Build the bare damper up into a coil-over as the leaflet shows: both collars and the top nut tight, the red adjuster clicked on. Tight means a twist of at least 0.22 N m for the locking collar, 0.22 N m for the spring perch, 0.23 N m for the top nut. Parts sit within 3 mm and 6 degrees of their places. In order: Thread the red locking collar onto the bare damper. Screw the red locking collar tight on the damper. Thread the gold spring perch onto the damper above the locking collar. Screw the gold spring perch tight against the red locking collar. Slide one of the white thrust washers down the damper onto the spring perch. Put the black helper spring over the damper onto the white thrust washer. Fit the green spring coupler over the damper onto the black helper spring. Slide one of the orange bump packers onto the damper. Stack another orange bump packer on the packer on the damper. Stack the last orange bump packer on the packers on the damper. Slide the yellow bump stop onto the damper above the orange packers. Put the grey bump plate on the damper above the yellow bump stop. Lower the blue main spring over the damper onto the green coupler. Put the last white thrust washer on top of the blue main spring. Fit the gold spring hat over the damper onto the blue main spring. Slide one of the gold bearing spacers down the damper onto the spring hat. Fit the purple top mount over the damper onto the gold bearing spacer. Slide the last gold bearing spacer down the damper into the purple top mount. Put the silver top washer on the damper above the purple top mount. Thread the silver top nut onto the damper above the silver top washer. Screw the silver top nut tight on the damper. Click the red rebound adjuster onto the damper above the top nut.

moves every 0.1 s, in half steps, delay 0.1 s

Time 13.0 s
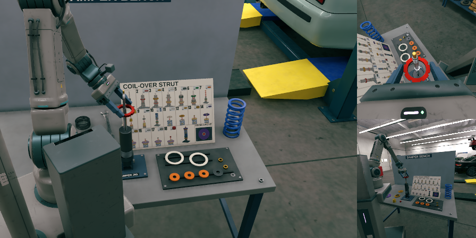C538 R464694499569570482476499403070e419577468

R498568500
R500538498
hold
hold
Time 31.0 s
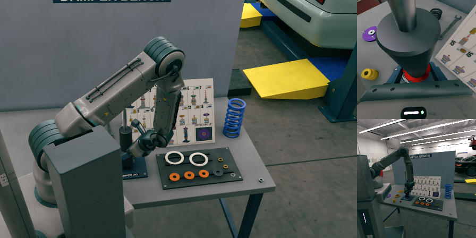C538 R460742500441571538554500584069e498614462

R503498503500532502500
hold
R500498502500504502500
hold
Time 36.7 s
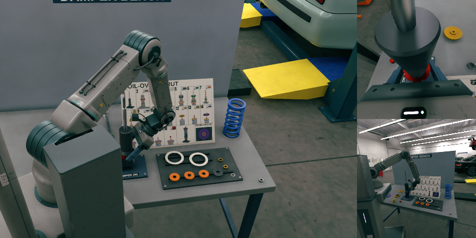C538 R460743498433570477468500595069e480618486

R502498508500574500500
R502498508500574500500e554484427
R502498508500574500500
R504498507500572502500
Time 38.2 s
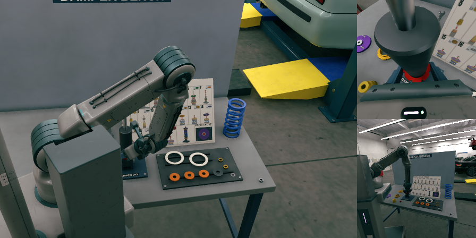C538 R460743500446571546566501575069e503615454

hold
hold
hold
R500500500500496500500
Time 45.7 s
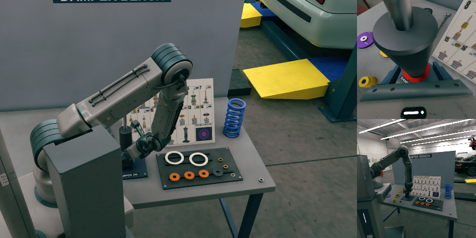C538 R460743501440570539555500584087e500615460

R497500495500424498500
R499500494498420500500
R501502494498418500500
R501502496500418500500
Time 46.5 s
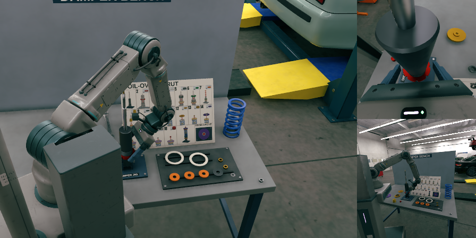C538 R460743498442570459442500582087e474621492

R501500498500418500500
R503500497500418500500
R503502497500420498500e431500531
R503500497500420498500
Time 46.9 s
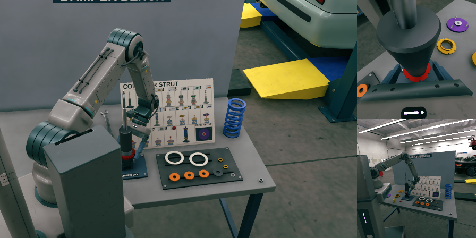C538 R461743498475570433406500535087e460622500

R504500499500418500500
R504500501500418500500
R504500501500420500500
R504500501500424500500
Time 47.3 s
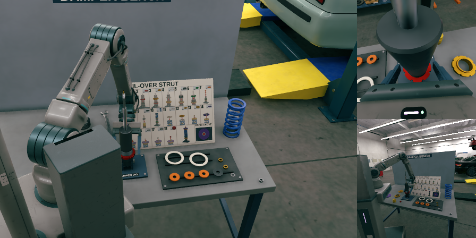C538 R463743497516570431403499477087e444620504

R502500501500430500500
R502498501500442500500
R500498500502456500500
R500500500502472500476
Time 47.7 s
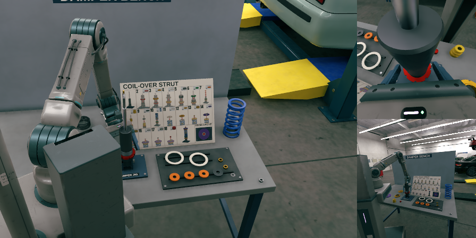C538 R463743498545570445423499436087e431616504

R500500500500488498500
hold
R502500501500500500500
R500500500500508500500e516502500
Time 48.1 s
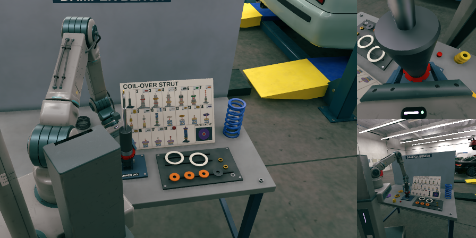C538 R463743498550570449429499429069e428616504

R500500500500524500500
R500500500500542500490
R500500498500558500500
R498500499500570500500
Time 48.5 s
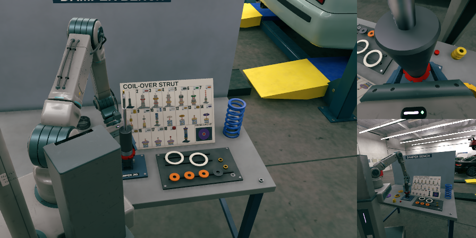C538 R463743497538570440416499446069e437618504

R498500499500574500500
R498500500500574500500
R496500501500576500500
R496500501500576500500
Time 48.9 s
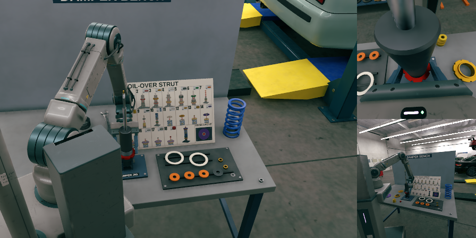C538 R462743497508570429401499489069e448621503

R497500503500576500500e576508475
R497500503500576500500
R497500503500576500500
R497500505500576500500
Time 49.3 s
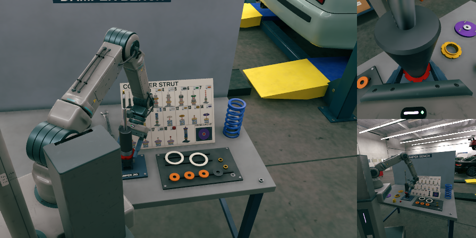C538 R461743497470570435409500542069e463622499

R497500505500576500500
R497500505500576500500
R499500506500574500500
R499500506500566500500
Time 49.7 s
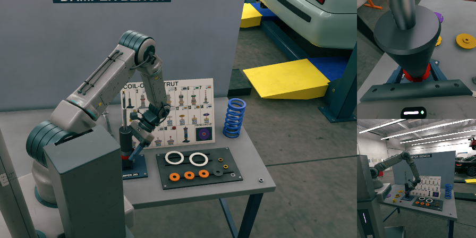C538 R460743498441570460444500583069e476620491

R501500506500552500500
R501500504500540500500
R501500504500532500500
R501500504500526500500
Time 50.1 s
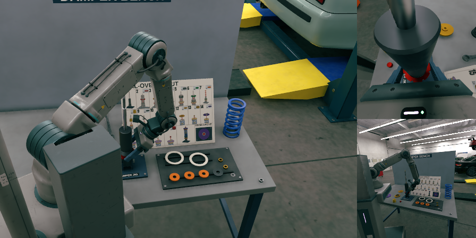C538 R460743499430570486480500598069e484618483

R501500504500524500500
R501500504500524500500
R501500504500524500500
R501500504500524500500e521494474
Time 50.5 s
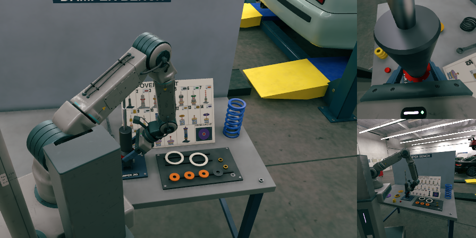C538 R460743499429570498498500600069e487617479

R501500504500524500500
R501500504500524500500
R501500504500524500500
R501500504500526500500
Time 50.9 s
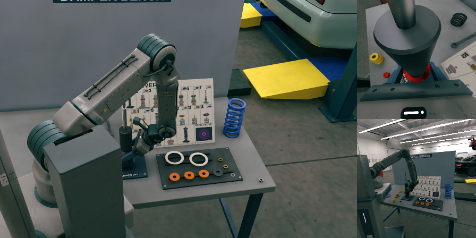C538 R459743499430570511515500599069e492615473

R501500504500526500500
R501500504500526500500
R501500504500524500500
R503500503500524500500
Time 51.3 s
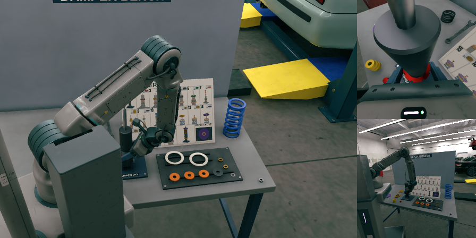C538 R460743500432570521530500595069e494615469

R500500500500500500500
hold
hold
hold
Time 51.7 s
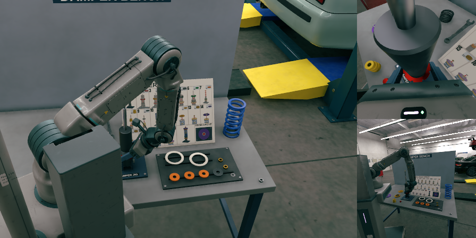C538 R459743500432570521530500595069e494615469

hold
R500500500500502500517
hold
R502496500
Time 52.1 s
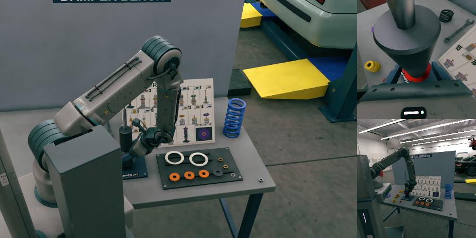C538 R460743500432570521530500595086e494615469

R517478494
R535456492500498500500
R547434497500488498500
R547424509500476498500
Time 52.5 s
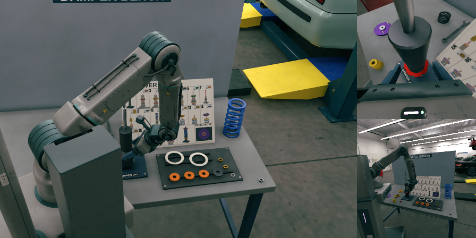C538 R464737498432571521529500596086e493611467

R537430532499462496500
R524442548499450494500
R512448559498442492500
R508450558500440492500
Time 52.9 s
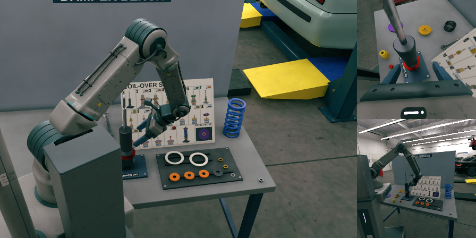C538 R472723506432573500500500600086e483603471

R496450552501440494500
R484452545501440496516
R463454536501440498500
R442458524501440498500
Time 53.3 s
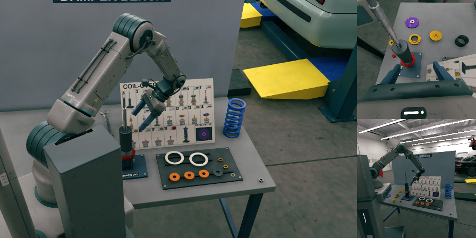C538 R470713516441576472458500591101e473603480

R420464509500446500500
R403470497500452500500
R395482482498456500500e442476508
R392492477497458503500
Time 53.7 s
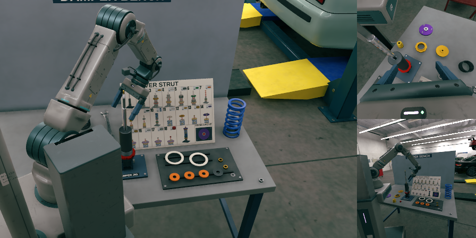C538 R450705517458576451424500565102e458598485

R396508469497458503500
R403524466497456503500
R416544460497452503500
R431562459496450501500
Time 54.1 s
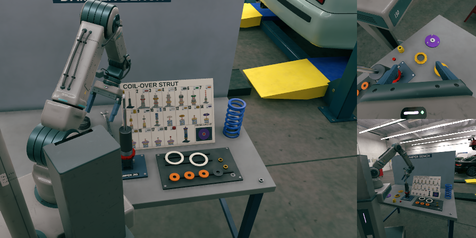C538 R432708511472574439409500542102e449597488

R445580460496448501500
R457590457496448501500
R469598456496450501500
R475600457496452499500e450568547
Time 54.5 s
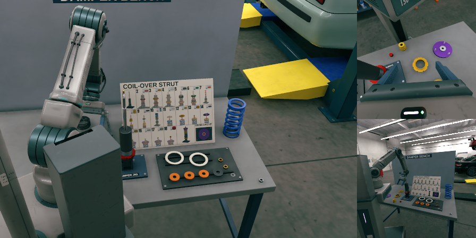C538 R421728501499572430400500501102e435609500

R478602460498454499500
R481600463498458500500
R491584469500472500500
R497564478500488500500
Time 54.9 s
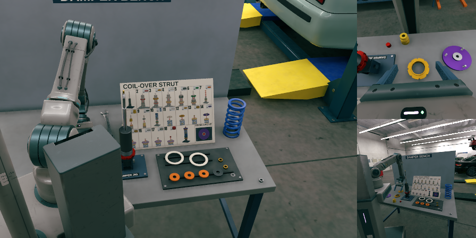C538 R417748493519570431404500473102e424624508

R502534489
R501512498
hold
R500500500
R500504498
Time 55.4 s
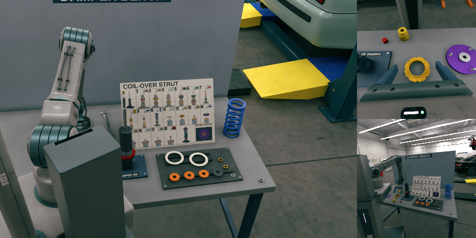C538 R417753492520570432404500471102e423628509

R502522491
R506540484
R505546486502500500500
R501538496
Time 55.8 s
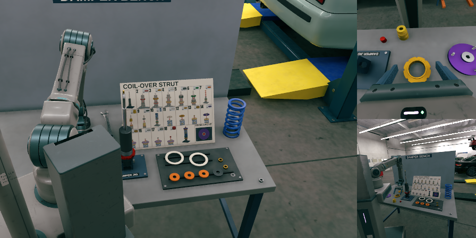C538 R418757490520570431404500472102e423631510

R500522500
R500510500
hold
hold
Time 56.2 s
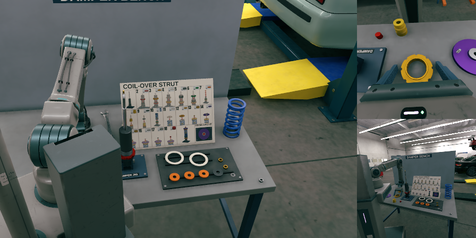C538 R418763489520571432404500472102e422635511

R500500500500500500476
hold
hold
hold
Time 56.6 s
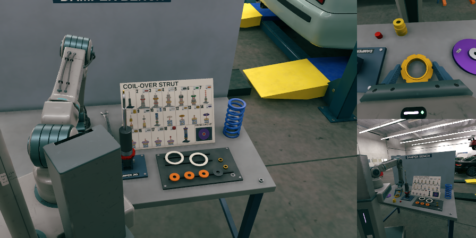C538 R418763489520571432404500472085e422636511

R500494500
R502470500500498500491
R504440501500494500500e506446484
R515414503500484500500e504422474
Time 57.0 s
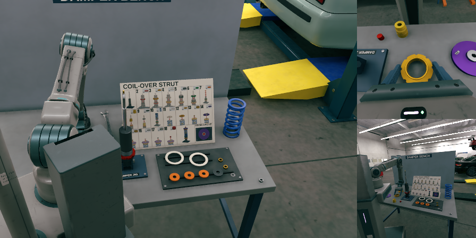C538 R418757489521571433405500470085e422630510

R528398504500474500500e497410464
R536392506498466499500e494404456
R538392505498462499500
R541392507500460498500
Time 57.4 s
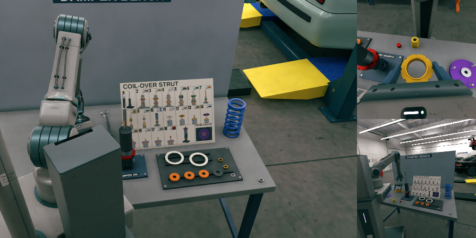C538 R425735491536571439414500449085e422610501

R541392507500460498500
R538390505500462498500
R536392506498464500500
R534390504498466500500
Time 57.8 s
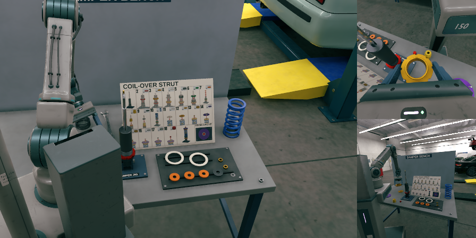C538 R433712492551571451431500427085e421591486

R532390503500470498500
R525388502500474498500
R521388501500476498500
R519388502500480498500
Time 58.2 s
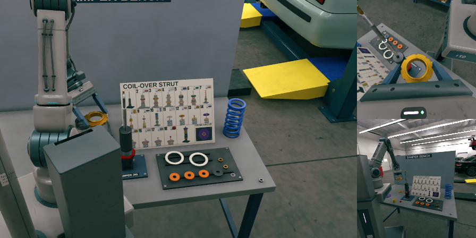C538 R439689493560571463447500415085e423576466

R520388499500482498500
R532392505500482500500
R548400511500480500500
R570418518500478498500
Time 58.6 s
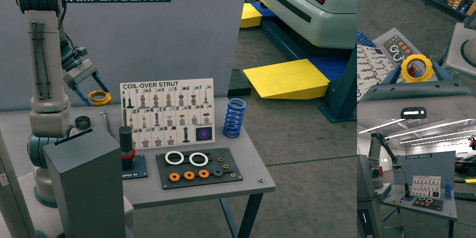C538 R445666494564571472460500408085e424567445

R584442523500476498500
R582486525500476498500
R569532522500480498500
R541576515
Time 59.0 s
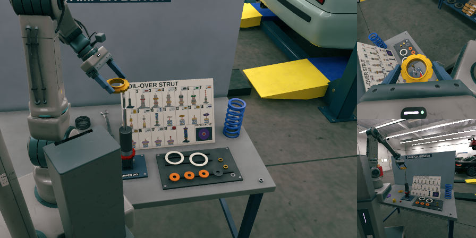C538 R460661498568571481473499404085e426565438

R514604509e516522576
R500616502e518530590
R498616500
R498614500
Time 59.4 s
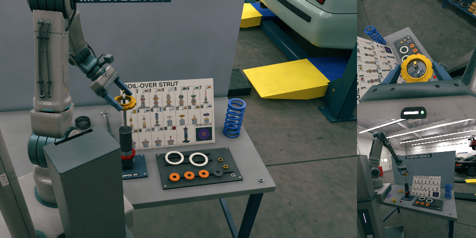C538 R464685499569570482476499403085e430572458

R498612500
R498594500
R498568499
R500536498
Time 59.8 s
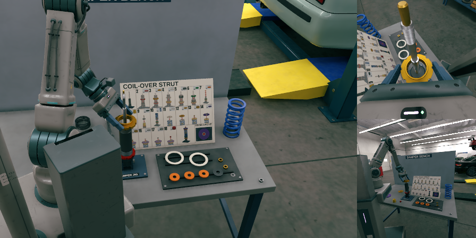C538 R464704499569570482476499403085e430582475

R500512498
hold
hold
R500512500
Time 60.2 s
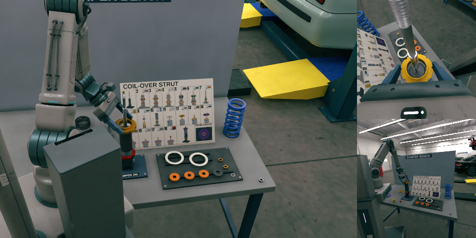C538 R463706499569570483476499403085e430583476

R500526500
R500544500
R498556500
R500574500e502556559
